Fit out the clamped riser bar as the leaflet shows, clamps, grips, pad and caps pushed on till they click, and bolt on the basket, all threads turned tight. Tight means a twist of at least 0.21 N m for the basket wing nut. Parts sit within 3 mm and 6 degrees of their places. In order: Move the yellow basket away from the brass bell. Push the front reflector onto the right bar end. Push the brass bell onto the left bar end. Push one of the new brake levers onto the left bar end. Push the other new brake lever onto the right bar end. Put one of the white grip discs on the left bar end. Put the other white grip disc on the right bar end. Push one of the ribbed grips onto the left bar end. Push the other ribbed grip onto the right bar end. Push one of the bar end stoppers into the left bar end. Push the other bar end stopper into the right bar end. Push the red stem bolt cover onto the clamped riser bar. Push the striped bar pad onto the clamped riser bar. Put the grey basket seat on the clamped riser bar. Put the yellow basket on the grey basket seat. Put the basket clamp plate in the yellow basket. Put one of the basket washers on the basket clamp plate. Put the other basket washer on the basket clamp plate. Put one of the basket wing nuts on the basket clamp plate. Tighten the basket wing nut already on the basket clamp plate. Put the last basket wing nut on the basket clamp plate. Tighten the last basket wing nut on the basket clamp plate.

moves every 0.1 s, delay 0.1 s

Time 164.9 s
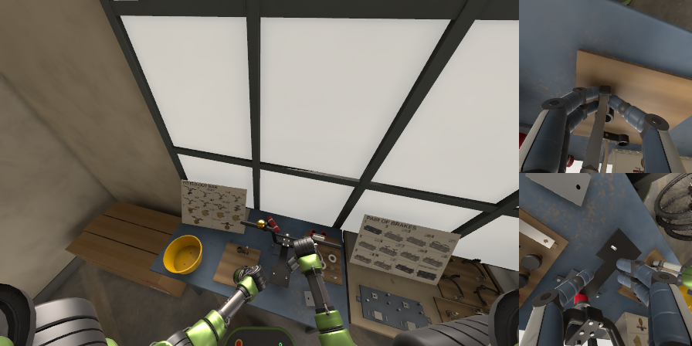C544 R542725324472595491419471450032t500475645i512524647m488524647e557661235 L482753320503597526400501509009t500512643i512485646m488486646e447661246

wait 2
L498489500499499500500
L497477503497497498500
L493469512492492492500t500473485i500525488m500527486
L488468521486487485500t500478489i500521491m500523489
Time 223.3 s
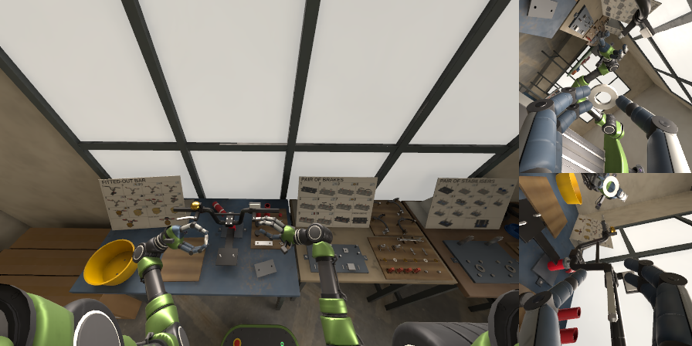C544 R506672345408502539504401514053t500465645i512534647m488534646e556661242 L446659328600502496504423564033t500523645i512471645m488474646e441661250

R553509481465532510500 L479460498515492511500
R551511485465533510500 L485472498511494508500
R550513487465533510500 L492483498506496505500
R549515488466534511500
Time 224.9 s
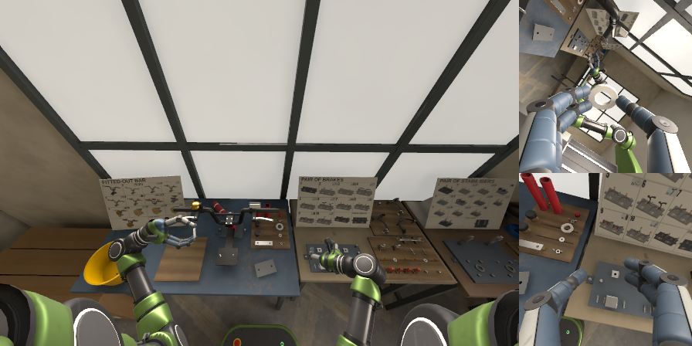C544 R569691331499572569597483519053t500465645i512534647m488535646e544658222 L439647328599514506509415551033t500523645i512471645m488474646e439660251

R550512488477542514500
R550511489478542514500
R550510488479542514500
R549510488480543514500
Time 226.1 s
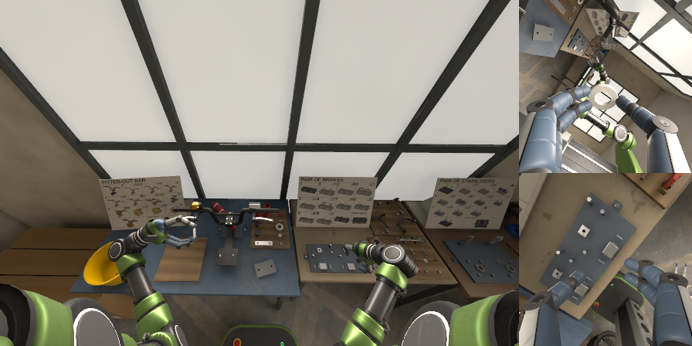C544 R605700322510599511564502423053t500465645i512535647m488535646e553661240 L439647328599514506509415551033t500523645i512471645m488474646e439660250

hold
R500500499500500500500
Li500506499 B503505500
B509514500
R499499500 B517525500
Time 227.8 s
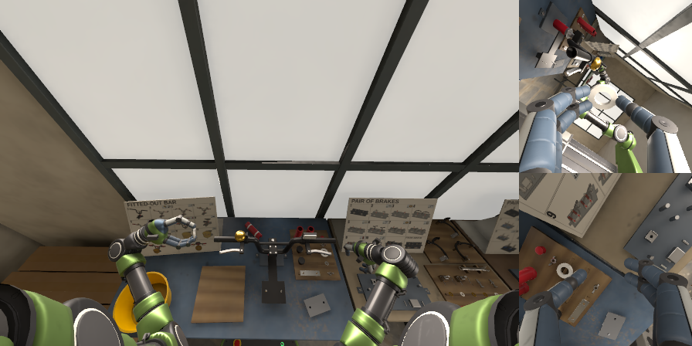C544 R606700321511599511564502423053t500465645i512535647m488535646e555661239 L440647327599514506508415551033t500523645i512471645m488474646e441660249

hold
hold
hold
hold
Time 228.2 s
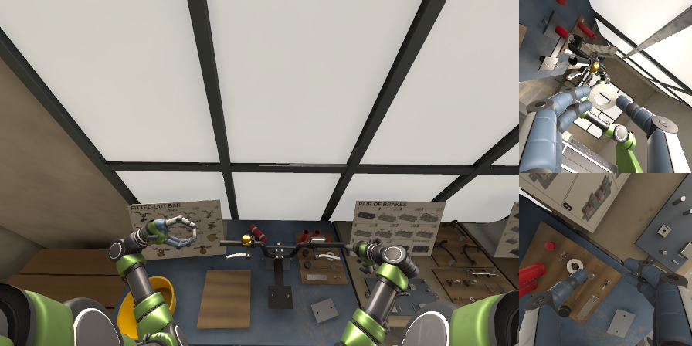C544 R606700321511599511564502423053t500465645i512535647m488535646e554661239 L440647327599514506509415551033t500523645i512471645m488474646e441660249

hold
hold
hold
hold
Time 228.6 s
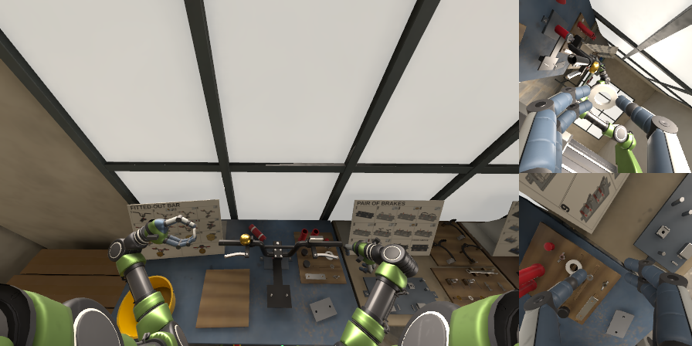C544 R605700322510599511564502423053t500465645i512535647m488535646e553661240 L439647328599514506509415551033t500523645i512471645m488474646e439660251

hold
hold
hold
hold
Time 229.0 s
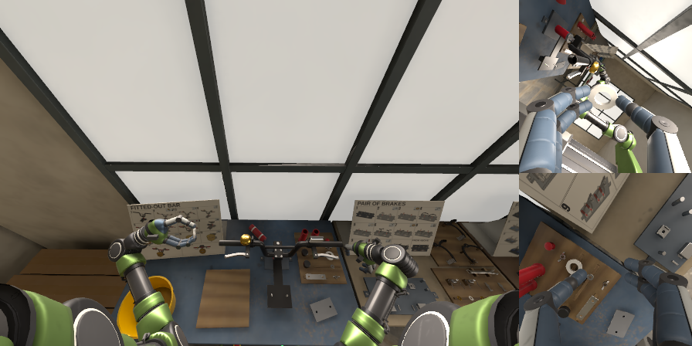C544 R605700322510599511564502423053t500465645i512535647m488535646e553661240 L439647328599514506509415551033t500523645i512471645m488474646e439660251

hold
L506512498496503498500
L513524498492506496500
L521539497487510493500
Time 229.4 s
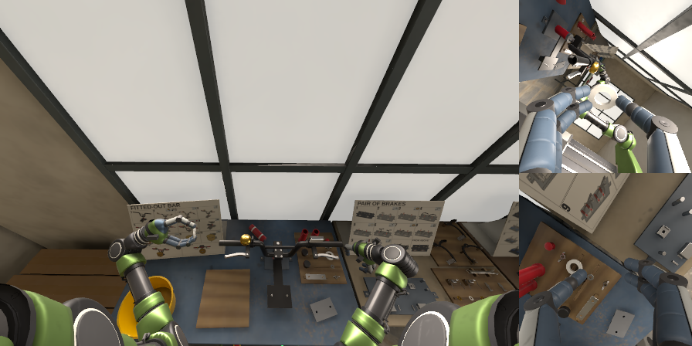C544 R606700322510599511564502423053t500465645i512535647m488535646e554661240 L440647328599514506509415552033t500523645i512471645m488474646e439660250

L525547497484511492500
L527550497482511491500
L527548498482510490500
L526541500483507487500
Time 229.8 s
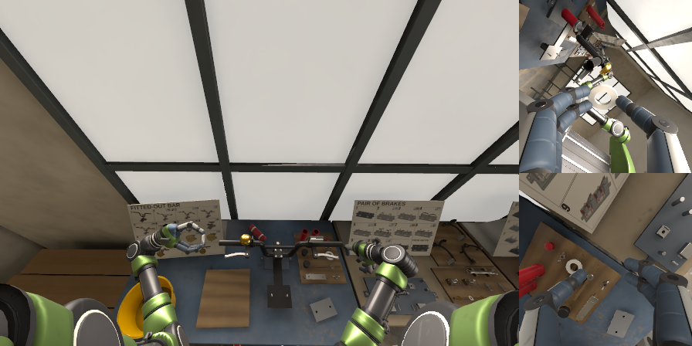C544 R605700322510599511564502423053t500465645i512535647m488535646e553661240 L446660327600505494508423563033t500523645i512471645m488474646e440660251

L523533503484503486500
L516521504489500489500
L509512502
hold
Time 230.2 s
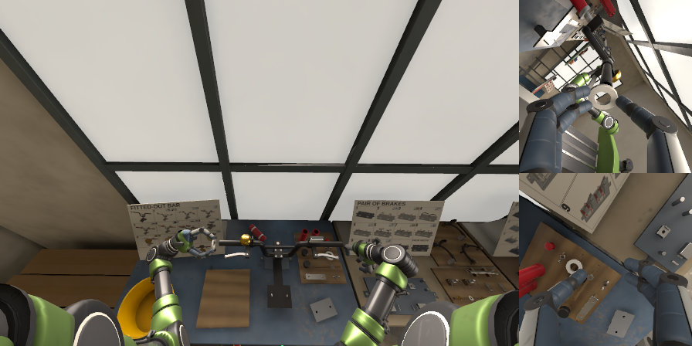C544 R605700322510599511564502423053t500465645i512535647m488535646e553661240 L453671328599490489502434575033t500523645i512471645m488474646e441660251

hold
hold
hold
L503496502500501502500
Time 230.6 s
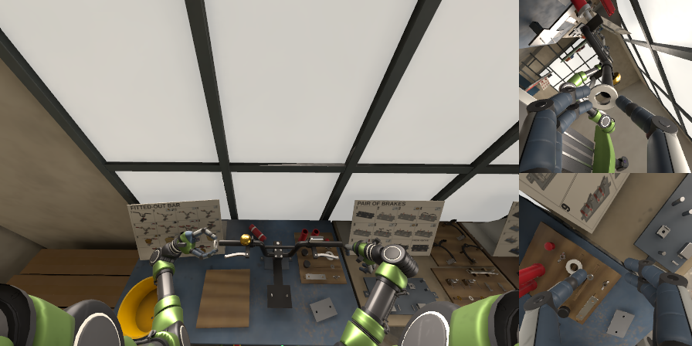C544 R605700322510599511564502423053t500465645i512535647m488535646e553661240 L454672328599488489500435576033t500523645i512471645m488474646e441660251

L506494504500502504500
L508494504
L508496502
L508498500500501501500
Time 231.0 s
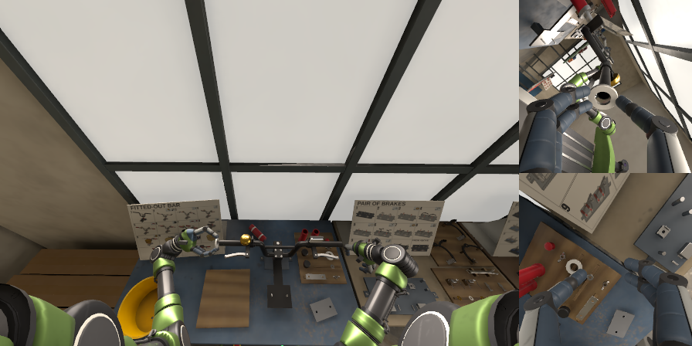C544 R605700322510599511564502423053t500465645i512535647m488535646e553661240 L456671329599491488503436576033t500523645i512471645m488474646e441660251

L508499499
L509499499
L509500499
L507500499
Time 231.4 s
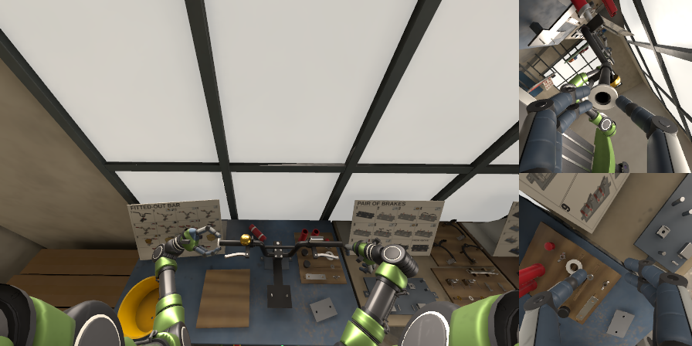C544 R605700322510599511564502423053t500465645i512535647m488535646e553661240 L458671329599491487504436576033t500523645i512471645m488474646e441661251

hold
L502499499
hold
hold
hold
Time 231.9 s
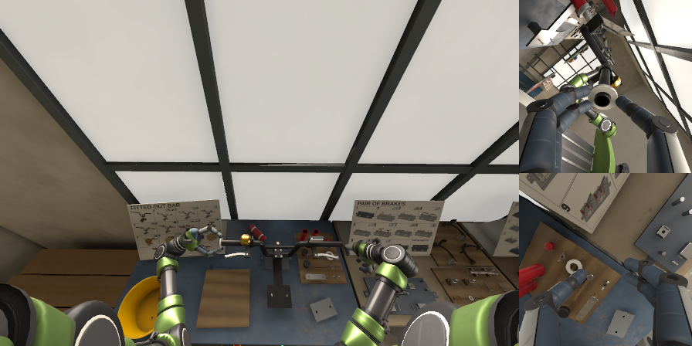C544 R605700322510599511564502423053t500465645i512535647m488535646e553661240 L460671329599491487504436576033t500523645i512471645m488474646e442661250

L505499499
L510499499
L514499499
L515499500
hold
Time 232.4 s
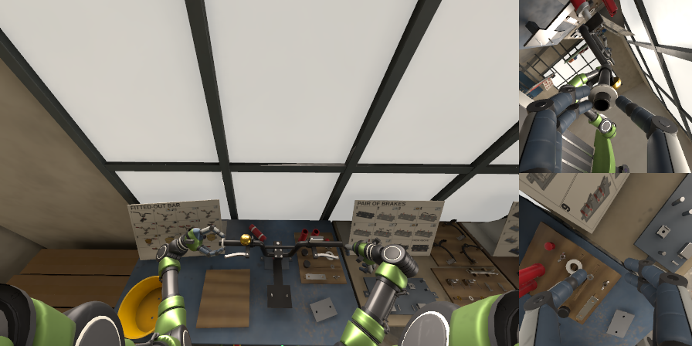C544 R605700322510599511564502423053t500465645i512535647m488535646e553661240 L463671329599491487504436576033t500523645i512471645m488474646e443661249

hold
hold
L501500499t500492498i500505499m500511497
Lt500494499i500503500m500510498
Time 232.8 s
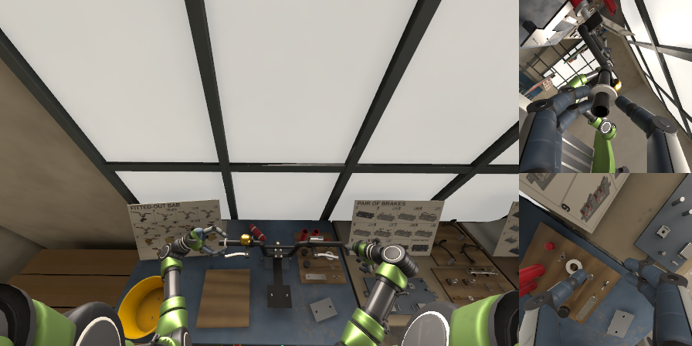C544 R605700322510599511564502423053t500465645i512535647m488535646e553661240 L465671329599491487504436576033t500522644i512471645m488474647e443661248

Li500504500
Lt500495499i500503500m500507499
Lt500498499i500501499m500502499
Lt500500499i500500499m500499500
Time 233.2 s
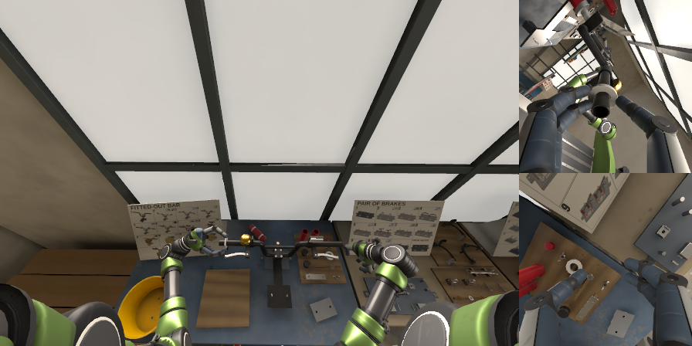C544 R605700322510599511564502423053t500465645i512535647m488535646e553661240 L465671329599491487504436576034t500523645i512470646m488473647e443661248

Lt500502500i500498500m500498500
Lt500503500i500497500m500497500
hold
hold
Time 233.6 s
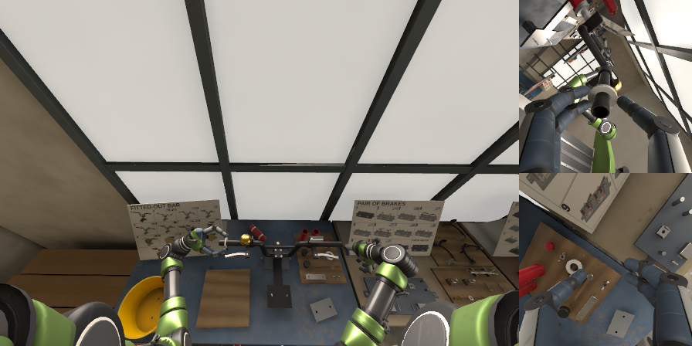C544 R605700322510599511564502423053t500465645i512535647m488535646e553661240 L465671329599491487504436576039t500525645i512468646m488471647e443661248

Lt500504500i500501500
Li500503501
Lt500504501
L499499499
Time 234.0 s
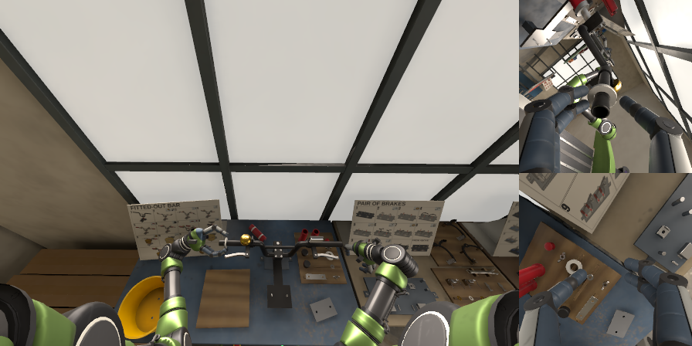C544 R605700322510599511564502423053t500465645i512535647m488535646e553661240 L465671329599491487504436576043t500529645i512468646m488470647e443661248

L496499499500497502500
L492498499500494505500
L489498498500491507500
L488498497500490508500
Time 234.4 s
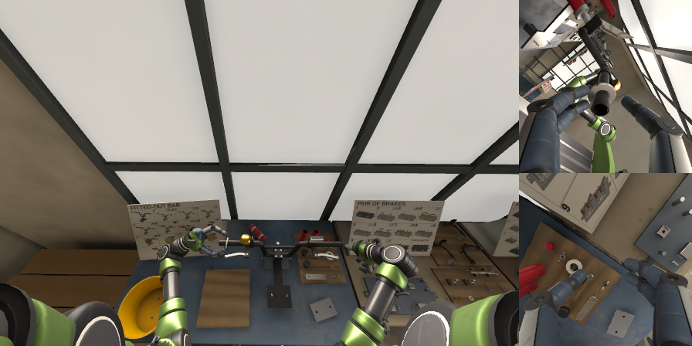C544 R605700322510599511564502423053t500465645i512535647m488535646e553661240 L464671329599494491503436577045t500531646i512469647m488470647e444661247

L491498497500492506500
hold
L498499499
hold
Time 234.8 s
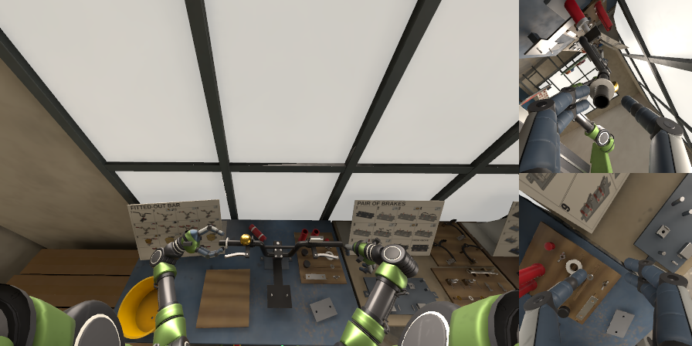C544 R605700322510599511564502423053t500465645i512535647m488535646e553661240 L461670329600500498501436577044t500531646i512470647m488470647e445661244

hold
hold
Lt500495500i500504500m500505500
Lt500494500i500505500
Lt500494500i500505500m500505500
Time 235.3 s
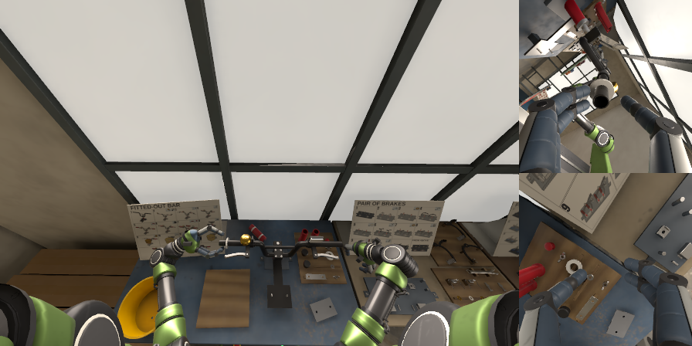C544 R605700322510599511564502423053t500465645i512535647m488535646e553661240 L461670329600500499501436577040t500529646i512471647m488472647e446661243

Lt500494500i500505500m500505500
Li500505500m500505500
Lt500496498i500503499m500503499
Lt500488496i500509498m500509498
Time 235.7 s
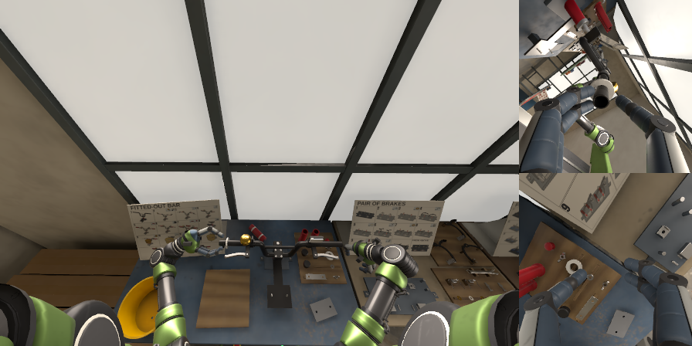C544 R605700322510599511564502423053t500465645i512535647m488535646e553661240 L461670329600500499501436577028t500522646i512477647m488477647e445661243

Lt500499500i500502500m500502500
L502499499t500502501
L511499499t500506502
L523499499
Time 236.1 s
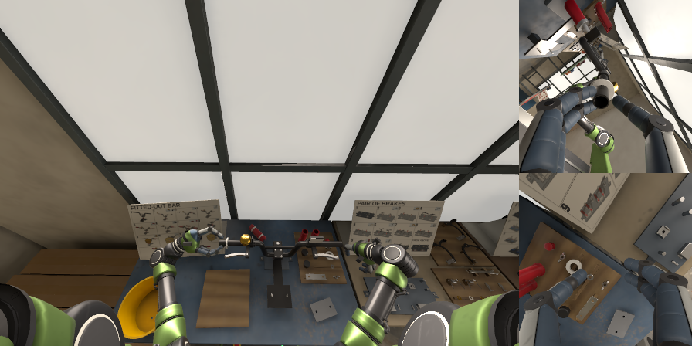C544 R605700322510599511564502423053t500465645i512535647m488535646e553661240 L461670329600500499501436577023t500519645i512479647m488481646e446661243

L534500499
L539500498
L540500498
L538499498i500502500
